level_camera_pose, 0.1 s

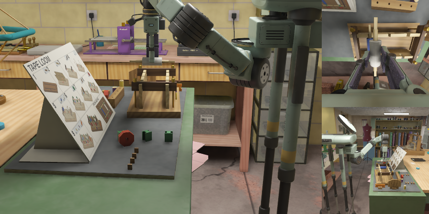R -33 236 1395, 0 100 6, 4 -6 100, 29. Base. Camera 1306, 0 29 96, 100 0 0
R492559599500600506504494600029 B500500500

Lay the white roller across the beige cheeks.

R493558612500600507504493600020
